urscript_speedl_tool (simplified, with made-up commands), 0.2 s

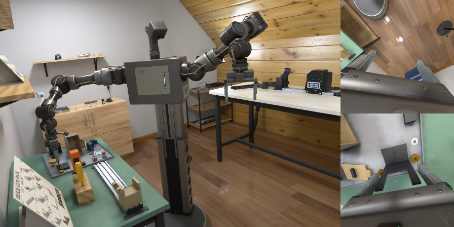R -764 582 1339, 0 100 0, 54 0 -84, 104. L 294 245 1040, 0 100 0, 95 0 -31, 110. Base. Camera 1527, -2 27 96, 100 9 0

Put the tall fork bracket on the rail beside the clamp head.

right: speedl(in_tool([-0.001, 0.001, 0.001, 0.00, 0.00, 0.00]), a=5)
right: rq_move(91)
left: speedl(in_tool([0.000, 0.000, 0.000, 0.00, 0.00, 0.00]), a=5)
left: rq_move(0)
set_base([0.000, 0.000, 0.00])
